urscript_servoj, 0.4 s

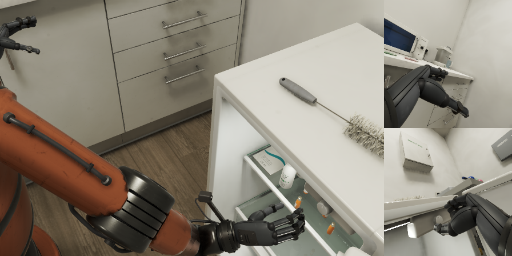R joints 95 99 29 62 139 97 -139, 214 -682 783, 75 -66 0, -55 -63 55, 42, tips 12 12 105, 18 67 106, 3 67 105, -10 67 102. L joints 26 85 14 112 -46 -90 27, 491 8 904, 54 -83 -14, -80 -46 -38, 81, tips 13 10 103, 18 -89 104, 3 -89 105, -11 -90 102. Torso joints 183. Camera -249 -590 1453, 68 16 -72, 25 -97 1
servoj([1.6629, 1.7248, 0.5121, 1.0817, 2.4291, 1.6998, -2.4286]) # right
rq_move(123) # right
set_thumb([0.012, 0.012, 0.105]) # right
set_index([0.018, 0.067, 0.106]) # right
set_middle([0.003, 0.067, 0.105]) # right
set_ring([-0.010, 0.067, 0.102]) # right
servoj([0.4501, 1.4846, 0.2376, 1.9525, -0.8039, -1.5766, 0.4753]) # left
rq_move(0) # left
set_thumb([0.013, 0.010, 0.103]) # left
set_index([0.018, -0.089, 0.104]) # left
set_middle([0.003, -0.089, 0.105]) # left
set_ring([-0.011, -0.090, 0.102]) # left
set_torso([0.183])

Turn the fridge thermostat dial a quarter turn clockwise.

servoj([1.6427, 1.7502, 0.5194, 0.9804, 2.4354, 1.6418, -2.3875]) # right
rq_move(122) # right
set_thumb([0.013, 0.012, 0.105]) # right
set_middle([0.003, 0.066, 0.105]) # right
